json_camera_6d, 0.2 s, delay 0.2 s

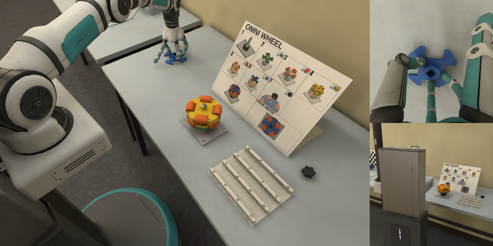R -49 -345 1178, 5 63 77, 82 42 -39, 50, tips 0 -33 146, 112 -36 130, 19 27 147, -19 26 146, -109 -35 132. Base. Camera 711, -5 -63 -77
{"arm": {"position": [-0.049, -0.345, 1.178], "rotation": [0.572, -0.652, 0.498, 0.819, 0.418, -0.393], "gripper": 0.050, "thumb": [0.000, -0.033, 0.146], "index": [0.112, -0.036, 0.130], "middle": [0.019, 0.027, 0.147], "ring": [-0.019, 0.026, 0.146], "little": [-0.109, -0.035, 0.132]}, "base": [0.000, 0.000, 0.000]}

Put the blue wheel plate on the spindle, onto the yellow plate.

{"arm": {"position": [-0.048, -0.345, 1.179], "rotation": [0.572, -0.652, 0.498, 0.819, 0.418, -0.393], "gripper": 0.032, "thumb": [0.000, -0.024, 0.146], "index": [0.113, -0.036, 0.129], "middle": [0.013, 0.017, 0.147], "ring": [-0.013, 0.019, 0.146], "little": [-0.113, -0.036, 0.129]}, "base": [0.000, 0.000, 0.000]}
